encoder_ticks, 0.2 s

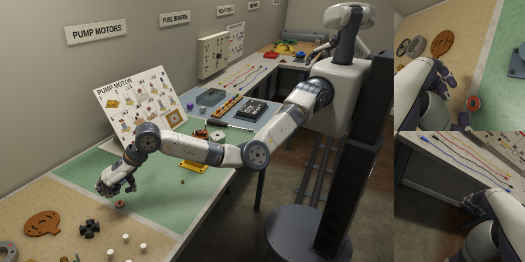R joints -47 65 93 129 93 -98 14, 305 -469 196, 0 0 -100, 100 0 0, 96, tips 15 -12 123, 21 106 124, 4 106 125, -13 107 122, -28 104 102. L joints 4 68 43 56 37 -74 6, 338 874 43, -1 1 -100, -53 -85 0, 26, tips 16 -18 106, 16 -76 108, 6 -44 74, -10 -40 66, -21 -39 60. Torso joints 601. Camera -264 1165 608, 60 -64 -48, -73 -69 0
1512,2791,3104,3511,3109,934,2209,96,15,-12,123,21,106,124,4,106,125,-13,107,122,-28,104,102,2099,2822,2534,2685,2469,1204,2118,26,16,-18,106,16,-76,108,6,-44,74,-10,-40,66,-21,-39,60,601

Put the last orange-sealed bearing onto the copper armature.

1512,2791,3104,3511,3108,934,2208,96,15,-12,123,21,106,124,4,106,125,-13,107,122,-28,104,102,2102,2807,2532,2673,2468,1226,2117,27,16,-18,106,16,-76,108,6,-44,75,-10,-40,67,-21,-39,60,601
